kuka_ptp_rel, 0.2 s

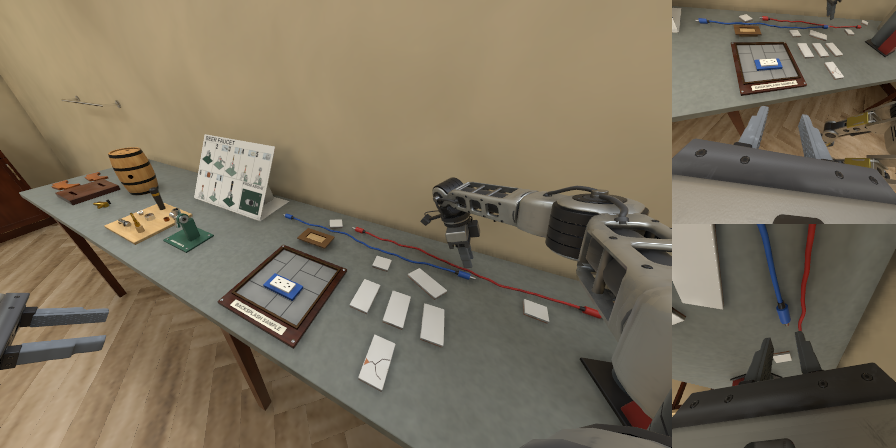R joints 75 58 -92 53 -106 95 -41, 412 -569 74, -38 -28 -88, 60 -80 -1, 31. L joints 89 73 -101 102 -39 50 -75, 444 215 199, 17 -80 -57, -98 -21 0, 44. Torso joints 450. Base. Camera 121 -36 521, 76 -33 -56, -40 -92 0

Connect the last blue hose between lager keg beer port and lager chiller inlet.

R: PTP_REL {A1 -4.23, A2 -3.82, A3 -0.20, A4 -6.95, A5 0.63, A6 -5.13, A7 -1.60}
